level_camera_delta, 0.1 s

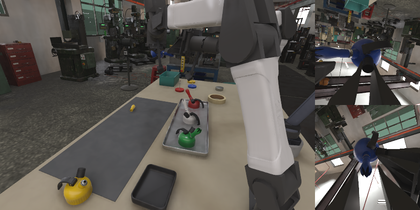R 64 90 724, -77 -2 63, -61 -23 -76, 36. L -3 81 731, 1 26 97, -100 -1 1, 18. Camera 363, 0 43 90, 100 -1 0

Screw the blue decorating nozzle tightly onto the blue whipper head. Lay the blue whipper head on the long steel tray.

R499504499542501465500 L500500500500500500490
